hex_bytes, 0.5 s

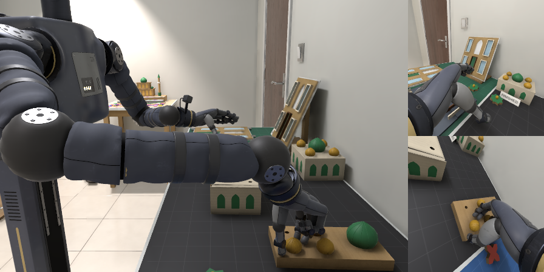R 163 341 508, 0 100 0, 78 0 62, 46, tips 15 16 124, 23 77 125, 7 77 125, -10 41 66, -21 38 59. L 86 239 1051, 79 58 -18, -48 41 -78, 96, tips 15 20 118, 21 -114 119, 4 -115 121, -13 -115 117, -29 -113 96. Base. Camera 378, 0 24 97, 100 2 0

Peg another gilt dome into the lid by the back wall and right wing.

800800800800800800B3080186A8018007828007F67847FE800800800800800800800800800800800800000800800800800800800800800800800800800800800800800800800
